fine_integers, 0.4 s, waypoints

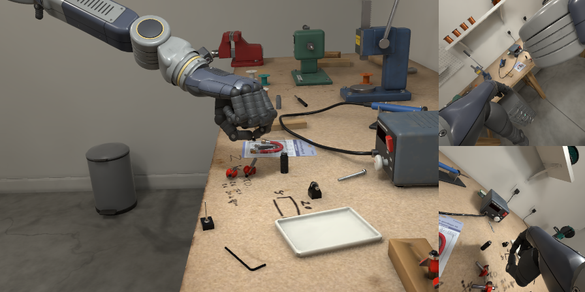R 548 -616 69, 2 -39 -92, 37 -85 36, 0, tips 17 39 106, 19 53 108, 7 43 72, -9 41 64, -21 39 58. L 485 -80 273, -2 -8 -100, -51 86 -6, 96, tips 15 12 123, 21 -106 124, 4 -106 125, -13 -107 122, -28 -104 102. Camera 106 -1069 298, 59 73 -35, 76 -65 -7
54769,-61562,6869,26970,5277,-765,0,1703,3855,10606,1890,5273,10836,677,4310,7171,-948,4066,6416,-2082,3927,5805,48455,-8028,27315,8249,-29808,1166,9600,1500,1195,12309,2112,-10563,12425,396,-10616,12531,-1257,-10691,12154,-2815,-10435,10223

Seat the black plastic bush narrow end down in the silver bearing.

56255,-62069,7052,25015,7741,-3515,12,1710,3987,10543,1894,5121,10763,672,4311,7163,-953,4072,6403,-2144,3927,5864,48471,-8037,27353,8241,-29813,1182,9600,1500,1195,12309,2112,-10563,12425,397,-10616,12531,-1257,-10692,12153,-2815,-10435,10223
